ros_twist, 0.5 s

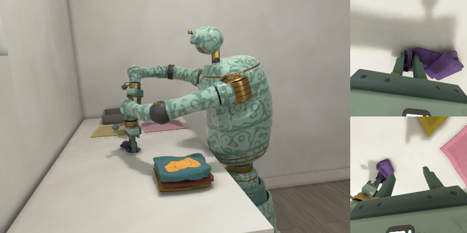R 498 -308 966, 8 14 -99, -50 -85 -16, 70. L 529 -67 815, 3 -5 -100, 25 -97 5, 21. Base. Camera 506 1372 1282, -13 -97 -22, -99 15 -6

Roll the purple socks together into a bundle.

right_twist: {linear: {x: 0.000, y: 0.000, z: 0.000}, angular: {x: 0.00, y: 0.00, z: 0.00}}
right_gripper: {position: 0.070}
left_twist: {linear: {x: 0.002, y: -0.008, z: 0.003}, angular: {x: -0.01, y: 0.00, z: -0.01}}
left_gripper: {position: 0.010}
cmd_vel: {linear: {x: 0.000, y: 0.000}, angular: {z: 0.000}}
